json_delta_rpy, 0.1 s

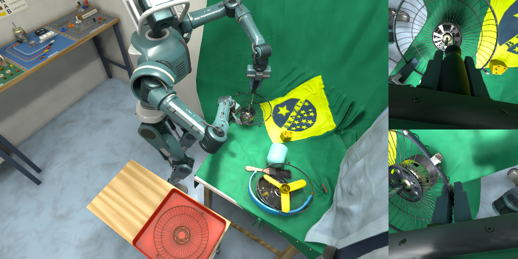R 396 -40 847, 27 29 -92, -62 -67 -40, 5. L 489 76 994, -1 0 -100, 100 3 -1, 29. Base. Camera 328 -888 1820, -11 61 -78, 99 14 -4

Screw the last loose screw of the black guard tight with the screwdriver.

{"right": {"grip": 0.00}, "left": {"position": {"x": 0.1, "y": 0.2, "z": -4.0}, "grip": 0.00}}
